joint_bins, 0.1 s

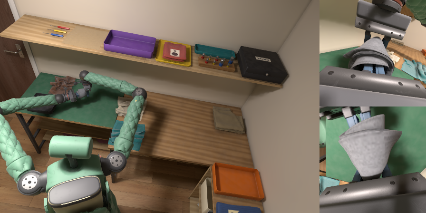R joints 109 35 -105 90 106 -86 -46, 856 -154 152, 0 0 -100, 99 14 0, 33. L joints 109 26 -125 94 -116 -36 -141, 853 -122 170, 14 -99 2, -99 -13 4, 4. Torso joints 479. Base. Camera -576 -111 1547, 60 -33 -73, -34 -93 15

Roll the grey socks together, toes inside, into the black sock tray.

128 128 128 128 128 128 128 64 128 128 128 128 128 128 128 5 128 128 128 128
